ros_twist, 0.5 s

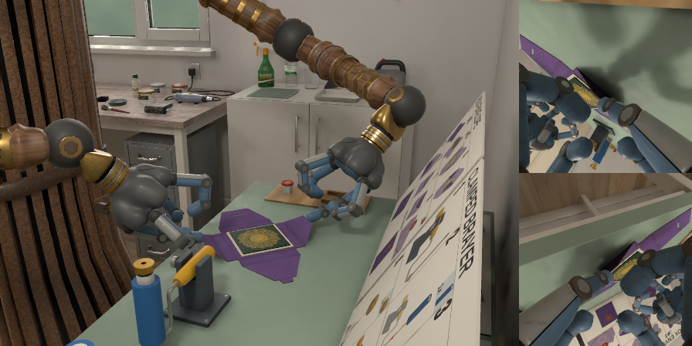R 480 -135 35, 46 52 -72, 48 53 69, 13, tips 0 1 178, 34 0 133, 0 34 132, -34 0 132. L 641 44 36, -46 -52 -72, 48 54 -69, 13, tips 0 -2 178, 34 0 132, 0 -34 132, -34 0 132. Base. Camera 1005 -828 475, -46 82 -35, 88 48 -2

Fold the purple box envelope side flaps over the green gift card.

right_twist: {linear: {x: 0.020, y: 0.022, z: 0.028}, angular: {x: -0.06, y: 0.05, z: 0.00}}
right_gripper: {position: 0.014}
right_thumb: {thumb_x: 0.000, thumb_y: 0.000, thumb_z: 0.000}
right_index: {index_x: 0.000, index_y: 0.000, index_z: 0.000}
right_middle: {middle_x: 0.000, middle_y: 0.000, middle_z: 0.000}
right_ring: {ring_x: 0.000, ring_y: 0.000, ring_z: 0.000}
left_twist: {linear: {x: -0.020, y: -0.021, z: 0.027}, angular: {x: 0.06, y: -0.05, z: 0.00}}
left_gripper: {position: 0.015}
left_thumb: {thumb_x: 0.000, thumb_y: -0.001, thumb_z: -0.001}
left_index: {index_x: 0.000, index_y: 0.000, index_z: 0.000}
left_middle: {middle_x: 0.000, middle_y: 0.000, middle_z: 0.000}
left_ring: {ring_x: 0.000, ring_y: 0.000, ring_z: 0.000}
cmd_vel: {linear: {x: 0.000, y: 0.000}, angular: {z: 0.000}}
